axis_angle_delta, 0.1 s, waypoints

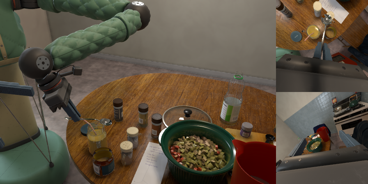R 932 -44 405, 66 74 -8, 72 -66 -23, 110. L 733 137 200, 19 34 -92, 86 -52 -1, 8. Camera 1339 -67 652, -69 52 -51, 60 80 -1

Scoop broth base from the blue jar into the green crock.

right position: 0.0 0.0 0.0; rotation: -0.78 -0.42 0.46 0.7
left position: 2.7 -1.2 -0.4; rotation: -0.86 0.51 -0.06 20.8; gripper: 0.0
